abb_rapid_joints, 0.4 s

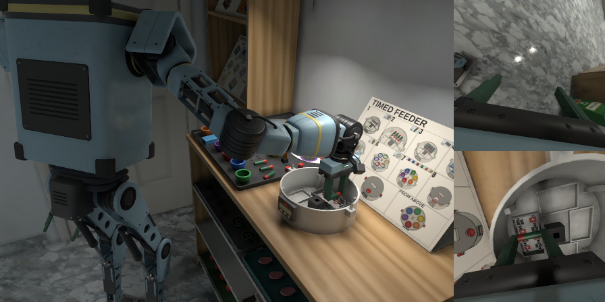R joints -38 51 56 78 67 -84 -93, 91 -751 850, 0 0 -100, -77 64 0, 48. L joints 29 18 -119 36 -91 45 -122, -17 321 458, -62 17 -76, -26 87 41, 110. Torso joints 495. Base. Camera -816 -754 1454, 82 31 -47, 35 -94 -1
T_ROB_R: MoveAbsJ [-37.6,50.5,56.2,78.3,67.1,-83.9,-93.2], vmax, fine, tool0;
T_ROB_R: g_MoveTo 48.1;
T_ROB_L: MoveAbsJ [29.4,18.2,-118.7,35.8,-91.1,45.0,-122.0], vmax, fine, tool0;
T_ROB_L: g_MoveTo 110.0;
Set_torso [494.9];
Set_base [0.0,0.0,0.0];

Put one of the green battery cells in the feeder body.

T_ROB_R: MoveAbsJ [-37.5,50.4,55.9,78.2,67.0,-83.7,-93.2], vmax, fine, tool0;
T_ROB_R: g_MoveTo 44.0;
